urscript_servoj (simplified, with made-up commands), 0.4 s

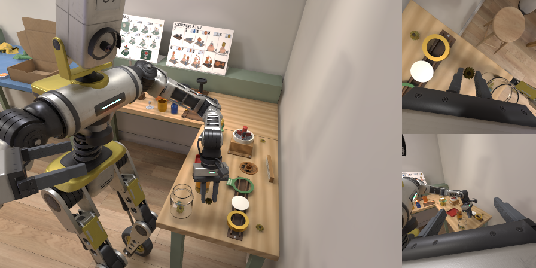R joints -6 43 61 138 -47 79 -33, 258 -247 415, 44 89 -7, 88 -42 23, 110. L joints 55 35 -65 110 -119 84 13, 432 69 93, 18 -26 -95, -81 -59 1, 27. Torso joints 424. Base. Camera 616 -461 735, -34 75 -57, 88 46 9
right: servoj([-0.0962, 0.7437, 1.0638, 2.4142, -0.8238, 1.3801, -0.5801])
right: rq_move(0)
left: servoj([0.9662, 0.6053, -1.1404, 1.9235, -2.0808, 1.4634, 0.2222])
left: rq_move(192)
set_torso([0.424])
set_base([0.000, 0.000, 0.0000])

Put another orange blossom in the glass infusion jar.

left: servoj([1.0009, 0.5286, -1.1330, 2.1508, -2.1341, 1.7114, 0.7302])
left: rq_move(195)
set_base([0.000, 0.000, 0.0002])
